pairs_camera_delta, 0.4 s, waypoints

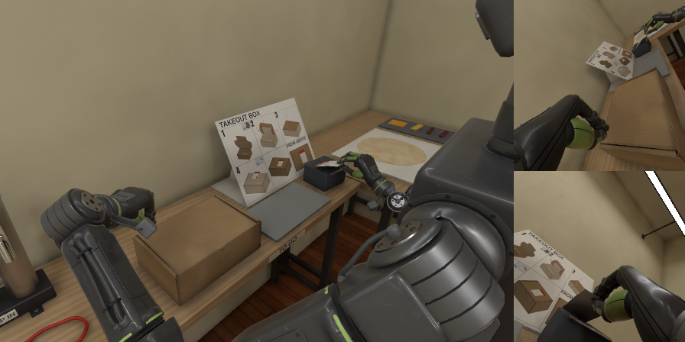R 297 -25 1075, -62 -15 77, -14 -95 -29, 0, tips 15 42 123, 23 53 125, 6 52 125, -10 40 60, -21 39 54. L -237 119 671, -2 65 76, -22 74 -63, 0, tips 14 -42 124, 24 -49 125, 6 -52 125, -10 -41 63, -22 -40 57. Base. Camera 1412, 2 -87 -49

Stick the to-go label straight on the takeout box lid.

R: position x=-65 y=-15 z=-73 rotation rx=-0.2 ry=-1.1 rz=-0.7 thumb thumb_x=+2 thumb_y=+17 thumb_z=-7 index index_x=-2 index_y=-9 index_z=-4 middle middle_x=+0 middle_y=-9 middle_z=-4 ring ring_x=+0 ring_y=+1 ring_z=-3 little little_x=+0 little_y=+1 little_z=-3 | L: position x=+0 y=-3 z=+6 thumb thumb_x=+0 thumb_y=-4 thumb_z=-1 index index_x=+0 index_y=-1 index_z=+0 middle middle_x=+0 middle_y=+0 middle_z=+0 ring ring_x=+0 ring_y=+0 ring_z=-1 little little_x=+1 little_y=+0 little_z=-1 | base forward=+0 left=+0 turn_left=+0.0
